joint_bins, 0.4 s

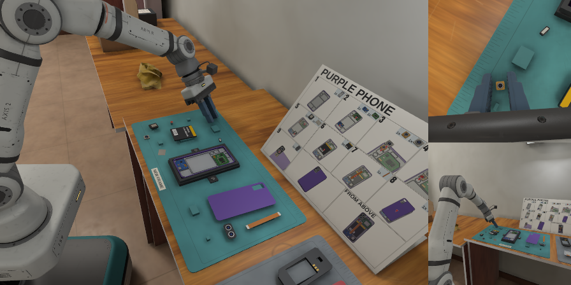R joints -36 25 94 -38 56 91, 602 250 17, 45 -31 -84, -57 -82 0, 19. Torso joints 280. Base. Camera 529 -441 513, 9 75 -66, 100 -7 6

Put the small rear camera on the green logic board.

128 128 128 128 128 128 21 128 128 128 128
